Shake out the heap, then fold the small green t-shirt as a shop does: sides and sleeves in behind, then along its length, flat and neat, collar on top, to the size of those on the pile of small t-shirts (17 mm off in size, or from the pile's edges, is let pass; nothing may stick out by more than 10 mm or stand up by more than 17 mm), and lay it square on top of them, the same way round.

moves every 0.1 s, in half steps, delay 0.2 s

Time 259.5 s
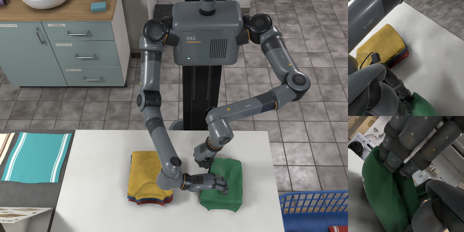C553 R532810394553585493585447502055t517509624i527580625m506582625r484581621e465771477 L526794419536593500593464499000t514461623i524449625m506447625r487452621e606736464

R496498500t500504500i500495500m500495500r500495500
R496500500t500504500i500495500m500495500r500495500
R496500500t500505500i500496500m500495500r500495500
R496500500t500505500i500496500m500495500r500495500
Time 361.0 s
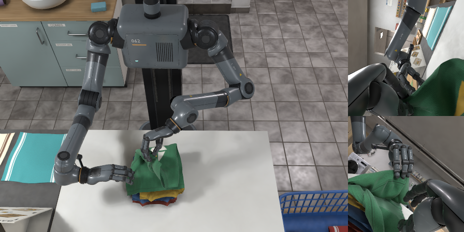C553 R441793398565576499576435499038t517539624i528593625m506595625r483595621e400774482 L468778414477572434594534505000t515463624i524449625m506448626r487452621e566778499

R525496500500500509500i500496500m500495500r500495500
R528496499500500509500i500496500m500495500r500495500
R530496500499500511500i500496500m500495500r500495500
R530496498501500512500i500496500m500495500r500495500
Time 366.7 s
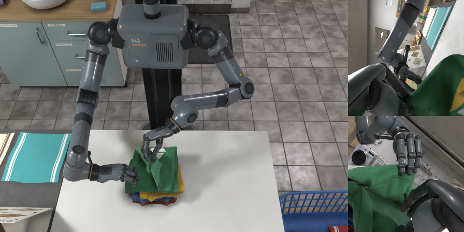C553 R447795399555584499583445499026t517526624i525567625m506568625r486567621e396775483 L468778414477572434594534505000t515463624i524449625m506448626r487452621e566778499

R461500502501500489500
R463502501501500489500
R465504502499500488500
R467508503501500489500
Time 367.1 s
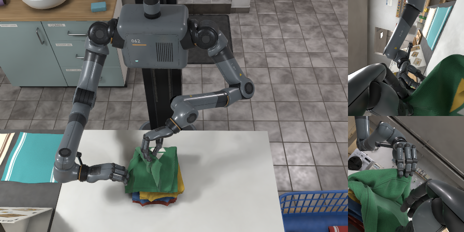C553 R439795399562578499578438499026t517526624i525568625m506568625r486568621e393774484 L468778414477572434594534505000t515463624i524449625m506448626r487452621e566778499

R469512504501500489500
R469516504498500490500
R470522505500500491500
R473524504500500491500
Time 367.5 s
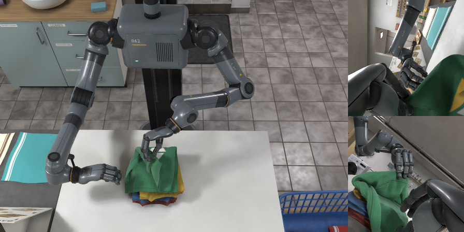C553 R431796400569573499573431499026t517526624i525568625m506568625r486568621e391773483 L468778414477572434594534505000t515463624i524449625m506448626r487452621e566778499

R474526502500500491500
R478526502500500491500
R483522502501500494500
R485518503500500496500
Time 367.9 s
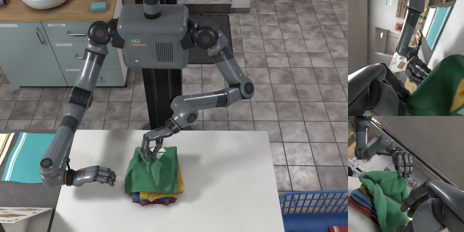C553 R425801400574568499568426499026t517526624i525568625m506568625r486568621e391771481 L468778414477572434594534505000t515463624i524449625m506448626r487452621e566778499

R487512502499500497500
hold
R500502500500500500500
hold
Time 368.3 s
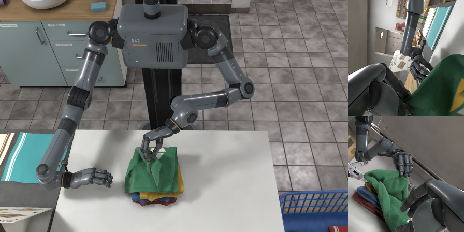C553 R422805401577564499564423499026t517526624i525568625m506568625r486568621e391767479 L468778414477572434594534505000t515463624i524449625m506448626r487452621e566778499

hold
Rt501508500i501509500m500509500r499509500
Rt501509500i501515501m500512501r499514501
Ri501516501m500516503r499516502
Ri502516500m500516502r499516501
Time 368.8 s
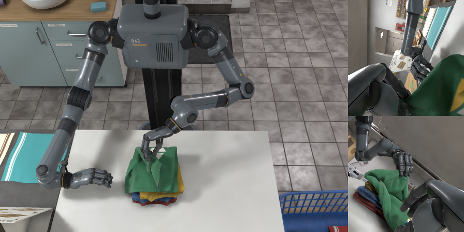C553 R422806401577564499564423499026t517527624i526569625m506570625r485570621e391767478 L468778414477572434594534505000t515463624i524449625m506448626r487452621e566778499

Ri502516499m500516501r499516499
Ri502516498m500517500r498516498
Ri502516497m500517499r498516497
Ri502516495m500517497r498516496
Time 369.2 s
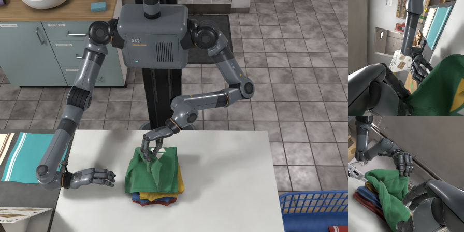C553 R422806401577564499564423499039t518534624i528590626m506590627r484591623e391767478 L468778414477572434594534505000t515463624i524449625m506448626r487452621e566778499

Ri502516494m500517496r498516495
Ri502515493m500517495r498516494
Ri502515492m500516494r499513494
Ri501513492m500515494r499510495
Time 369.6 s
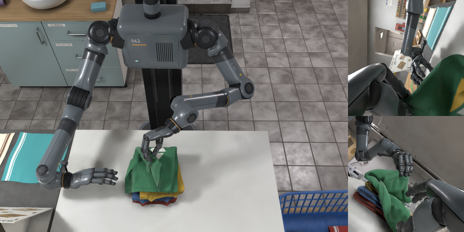C553 R422806401577564499564423499060t518534624i530611621m506611625r482611619e391767478 L468778414477572434594534505000t515463624i524449625m506448626r487452621e566778499

Rm500511495r499508496
R501502503500504500500m500508497
R501504507500508500500m500505498r500504498
R503508511500510500500
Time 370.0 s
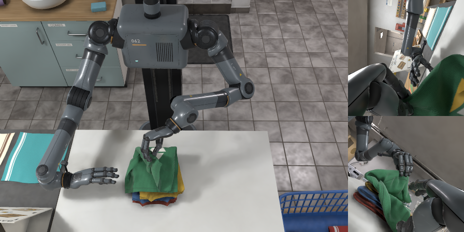C553 R422806401577564499564423499078t518535624i531627612m506630618r480626612e391767478 L468778414477572434594534505000t515463624i524449625m506448626r487452621e566778499

R504508514500514500500
R508508515500518500500
R511510517500520500500t501501499
R516510517500520500500
